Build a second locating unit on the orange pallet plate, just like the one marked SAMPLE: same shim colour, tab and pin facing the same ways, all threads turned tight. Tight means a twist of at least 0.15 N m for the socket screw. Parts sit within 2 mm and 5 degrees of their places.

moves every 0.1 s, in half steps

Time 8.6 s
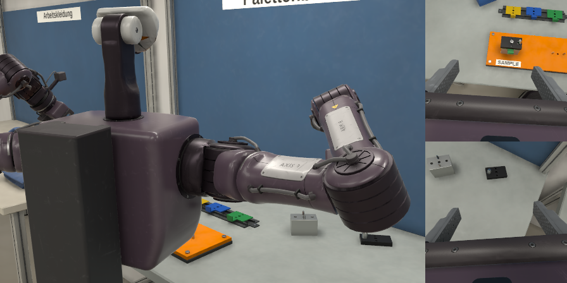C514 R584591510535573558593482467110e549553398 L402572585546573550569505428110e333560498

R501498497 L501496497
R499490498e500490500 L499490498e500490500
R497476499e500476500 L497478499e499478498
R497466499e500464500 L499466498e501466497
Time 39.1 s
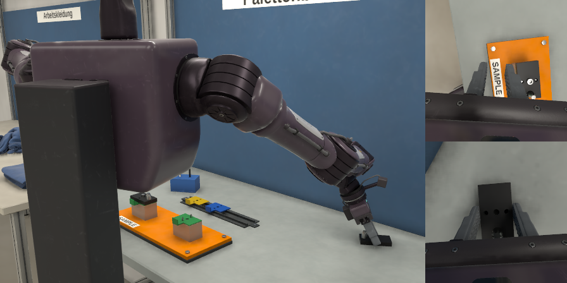C514 R613649558544589490479500402048e561568489 L421613604481593532586500551027e368516575

L485494513e496498497
L493496504
hold
hold
hold
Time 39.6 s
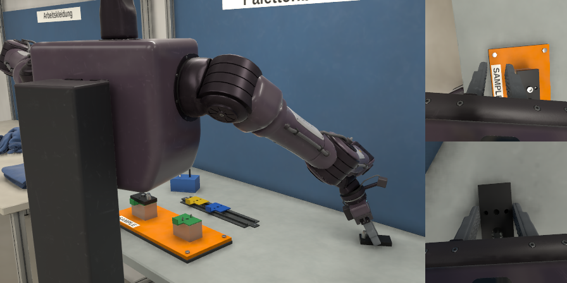C514 R613649558544589490479500402048e561568489 L419613606480593532585500553027e367516574

hold
R500496496
hold
hold
R498492497
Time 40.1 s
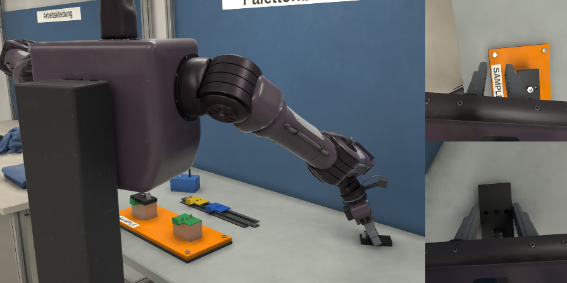C514 R613649558544589490479500402048e561568489 L419613606480593532585500553027e367516574

R496474497
R487456498500494500500
R459452500502478499500
R426458503500460500500
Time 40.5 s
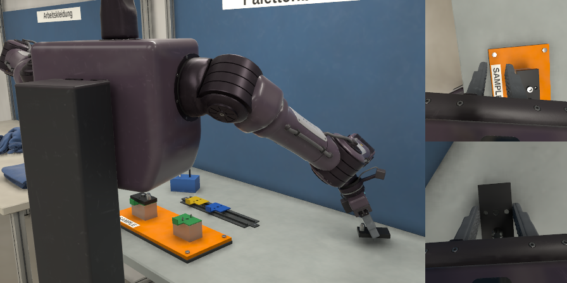C514 R609642558545589494486500401048e563569484 L419613606480593532585500553027e367516574

R408468503500450500500
R402476505500446500500
R397482505497444499500
R398482507497444499500
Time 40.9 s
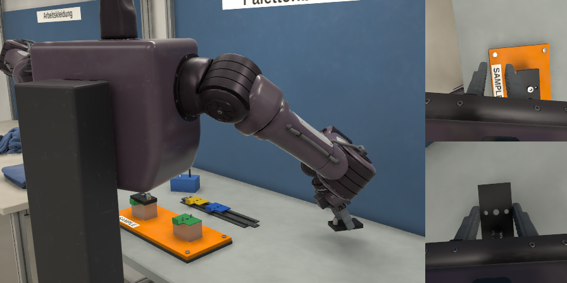C514 R589637559544589512526500403048e565571474 L419613606480593532585500553027e367516574

R398480507500442500500
R397480505501442502500
R396480503499444503500
R396482503498444501500
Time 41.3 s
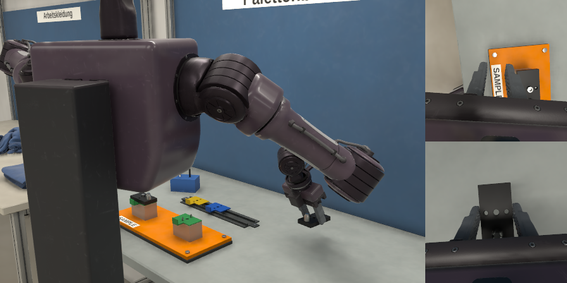C514 R567633561535589529564500423048e567570468 L419613606480593532585500553027e367516574

R396480506500444500500
R395480504500444500500
R396480503500444500500
R396480503500444500500
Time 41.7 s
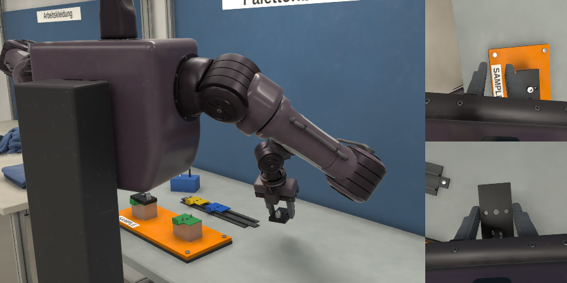C514 R544629562520589541590499457048e567570467 L419613606480593532585500553027e367516574

R395478501501444502500
R396478499501444502500
R396480499500444500500
R396480499500444500500
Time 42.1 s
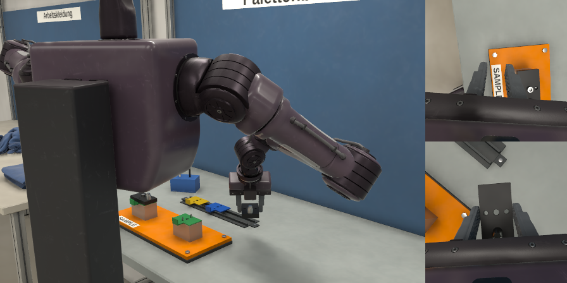C514 R521625563501589545600499499048e566571471 L419613606480593532585500553027e367516574

R396480499500446500500e480514539
R398482498500446500500e474514544
R401484496500446500500
R408486496500450500500e481496552
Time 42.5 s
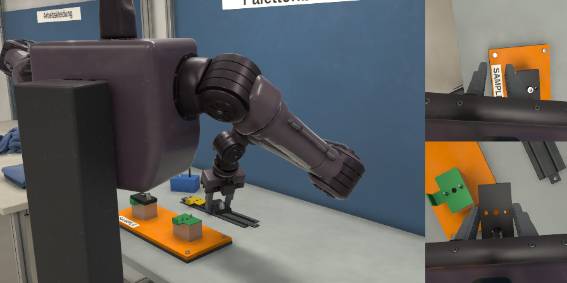C514 R498622563483589541591499540048e561573481 L418613606480593532585500553027e367516574

R422488496501458502500e490484552 L501498497
R437490494501466502500e489486543
R456492495500474500500e491490533
R472492495500484500500e495490524
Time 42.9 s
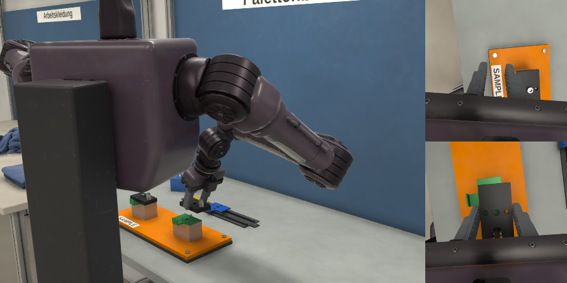C514 R483621563472589535577499564048e558571490 L418613606480593532585500553027e367516574

R486496496501492502500e498492513
R496496497
hold
R503496496500500500500
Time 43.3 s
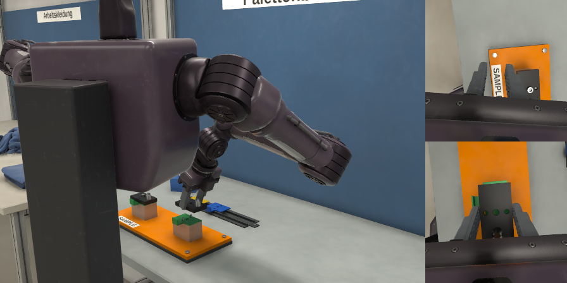C514 R481620562470589534575499566048e558570491 L419613606480593532585500553027e367516574

hold
R499498498
R491508508498500501500
R482518517498498501500
